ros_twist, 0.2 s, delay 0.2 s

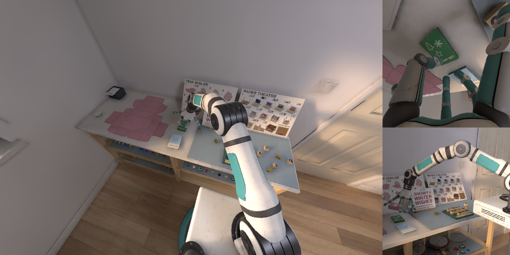R 608 450 79, -5 29 -96, -100 6 7, 36, tips 0 -26 147, 113 -36 129, 15 21 147, -15 21 147, -112 -36 130. Base. Camera 15 212 827, 59 19 -78, 30 -95 0

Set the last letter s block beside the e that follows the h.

twist: {linear: {x: -0.030, y: -0.044, z: 0.000}, angular: {x: -0.18, y: 0.46, z: -1.78}}
gripper: {position: 0.036}
thumb: {thumb_x: 0.000, thumb_y: 0.000, thumb_z: 0.000}
index: {index_x: 0.000, index_y: 0.000, index_z: 0.000}
middle: {middle_x: 0.000, middle_y: 0.000, middle_z: 0.000}
ring: {ring_x: 0.000, ring_y: 0.000, ring_z: 0.000}
little: {little_x: 0.000, little_y: 0.000, little_z: 0.000}
cmd_vel: {linear: {x: 0.000, y: 0.000}, angular: {z: 0.00}}
